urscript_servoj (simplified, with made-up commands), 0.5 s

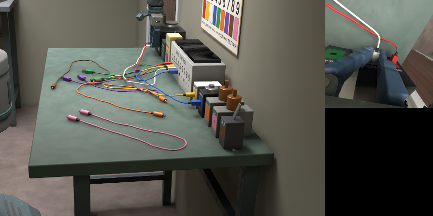R joints -2 63 47 9 66 12, 793 60 45, 5 15 -99, 24 96 16, 15. Torso joints 137. Base. Camera -39 -1741 520, 41 84 -36, 90 -43 4
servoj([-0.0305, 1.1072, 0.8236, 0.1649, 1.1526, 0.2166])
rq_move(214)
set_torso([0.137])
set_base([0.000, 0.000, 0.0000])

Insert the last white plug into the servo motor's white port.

servoj([-0.0312, 1.0969, 0.8424, 0.1655, 1.1455, 0.2161])
rq_move(185)
set_base([0.000, 0.000, 0.0001])
